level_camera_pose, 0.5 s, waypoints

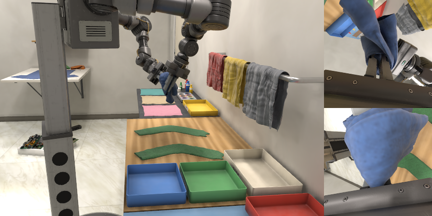R 26 260 1233, -44 90 0, 83 41 38, 8. L 14 230 1297, 35 18 -92, 61 -79 7, 8. Base. Camera 537, 0 28 96, 100 -1 0
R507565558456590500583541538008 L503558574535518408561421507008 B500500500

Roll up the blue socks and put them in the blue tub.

R508566554456590500583541538005 L503558574534518408560421507009
